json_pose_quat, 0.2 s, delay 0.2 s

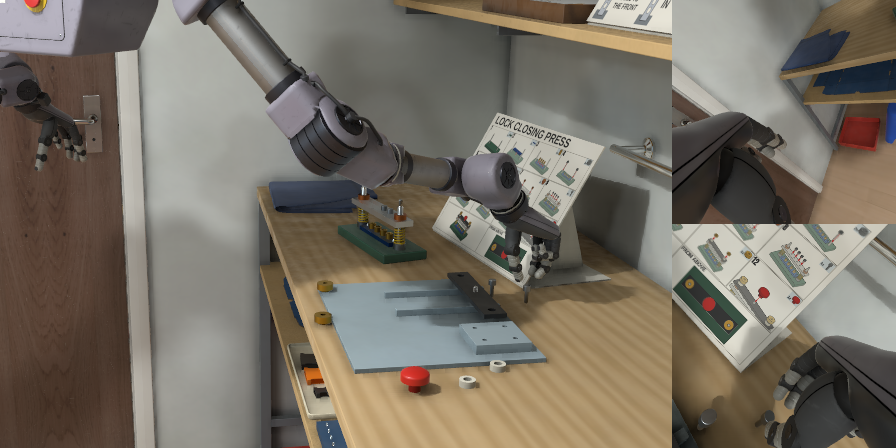R 454 -650 59, 3 -2 -100, 88 -48 4, 22, tips 15 29 124, 22 65 125, 5 65 125, -11 40 66, -27 38 59. L 320 340 175, 0 0 -100, -100 0 0, 96, tips 15 12 123, 26 -105 124, 5 -106 125, -16 -106 122, -40 -102 103. Base. Camera -1105 -1124 589, 84 47 -27, 49 -87 1
{"right": {"position": [0.454, -0.650, 0.059], "rotation": [0.017, 0.859, 0.511, 0.009], "gripper": 0.022, "thumb": [0.015, 0.029, 0.124], "index": [0.022, 0.065, 0.125], "middle": [0.005, 0.065, 0.125], "ring": [-0.011, 0.040, 0.066], "little": [-0.027, 0.038, 0.059]}, "left": {"position": [0.320, 0.340, 0.175], "rotation": [0.001, -0.707, 0.707, 0.000], "gripper": 0.096, "thumb": [0.015, 0.012, 0.123], "index": [0.026, -0.105, 0.124], "middle": [0.005, -0.106, 0.125], "ring": [-0.016, -0.106, 0.122], "little": [-0.040, -0.102, 0.103]}, "base": [0.000, 0.000, 0.000]}

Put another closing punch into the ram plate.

{"right": {"position": [0.456, -0.649, 0.046], "rotation": [0.017, 0.859, 0.511, 0.005], "thumb": [0.015, 0.028, 0.124], "ring": [-0.011, 0.040, 0.065]}}
